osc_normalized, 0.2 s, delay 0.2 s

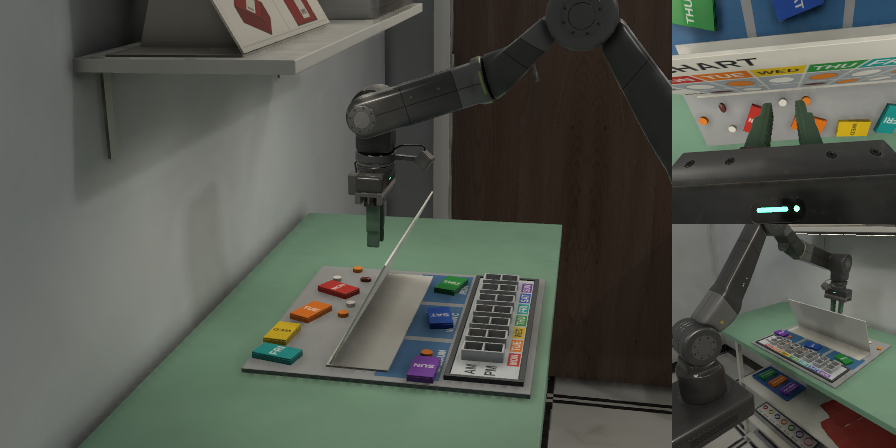R 675 -77 143, 2 0 -100, 2 100 0, 25. Base. Camera 350 1448 645, 24 -93 -29, -97 -24 -3

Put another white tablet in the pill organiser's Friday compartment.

[0.097, -0.014, -0.202, 0.002, 0.081, -0.005, 0.55, 0.000, 0.000, 0.000]
